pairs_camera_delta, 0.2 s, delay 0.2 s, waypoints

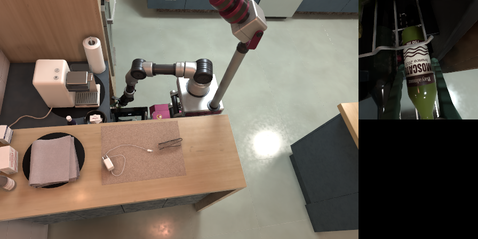R -552 -69 1985, -66 42 62, -16 -89 42, 72. Camera 2219, 14 -45 -88

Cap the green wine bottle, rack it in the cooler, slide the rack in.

position x=+1 y=+3 z=+3 rotation rx=-0.1 ry=+0.3 rz=+0.2 grip=+12
